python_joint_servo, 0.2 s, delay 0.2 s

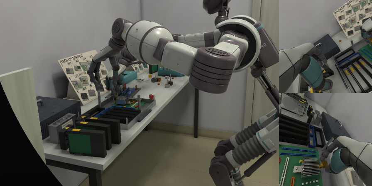R joints 115 26 -88 103 67 -52 21, 718 147 853, 5 3 -100, 50 86 6, 0, tips 6 46 153, 38 70 155, 9 55 87. L joints 144 93 -96 127 77 -71 35, 591 459 1016, 1 0 -100, -100 1 -1, 63, tips 22 -17 153, 30 -99 154, 6 -100 154. Torso joints 337. Base. Camera -33 1528 1325, 38 -88 -29, -92 -39 -4
right.servo_j([2.004, 0.461, -1.539, 1.796, 1.169, -0.906, 0.370])
right.gripper.move(0.000)
right.move_thumb(0.006, 0.046, 0.153)
right.move_index(0.038, 0.070, 0.155)
right.move_middle(0.009, 0.055, 0.087)
left.servo_j([2.509, 1.632, -1.678, 2.208, 1.341, -1.237, 0.607])
left.gripper.move(0.063)
left.move_thumb(0.022, -0.017, 0.153)
left.move_index(0.030, -0.099, 0.154)
left.move_middle(0.006, -0.100, 0.154)
torso.move(0.337)
base.move(0.000, 0.000, 0.000)

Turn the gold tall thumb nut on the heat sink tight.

right.move_thumb(0.016, 0.048, 0.152)
right.move_index(0.032, 0.067, 0.153)
right.move_middle(0.009, 0.055, 0.086)
left.move_thumb(0.021, -0.017, 0.153)
left.move_index(0.031, -0.099, 0.154)
